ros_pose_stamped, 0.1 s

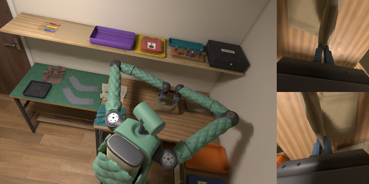R 716 -2 198, 8 5 -100, 87 49 9, 9. L 645 109 199, 8 4 -100, -87 -49 -9, 8. Base. Camera -556 -218 1547, 61 30 -73, 57 -81 15
right_pose: {position: {x: 0.7165, y: -0.0017, z: 0.1976}, orientation: {x: 0.504, y: 0.862, z: 0.040, w: 0.022}}
right_gripper: {position: 0.0092}
left_pose: {position: {x: 0.6453, y: 0.1086, z: 0.1985}, orientation: {x: -0.863, y: 0.504, z: -0.024, w: 0.039}}
left_gripper: {position: 0.0084}
base: {forward: 0.0000, left: 0.0000, turn_left: 0.000}

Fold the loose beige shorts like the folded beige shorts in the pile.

right_pose: {position: {x: 0.7447, y: 0.0143, z: 0.2021}, orientation: {x: 0.504, y: 0.862, z: 0.047, w: 0.028}}
right_gripper: {position: 0.0060}
left_pose: {position: {x: 0.6735, y: 0.1246, z: 0.2030}, orientation: {x: -0.862, y: 0.503, z: -0.031, w: 0.050}}
left_gripper: {position: 0.0060}
base: {forward: 0.0000, left: 0.0001, turn_left: 0.000}
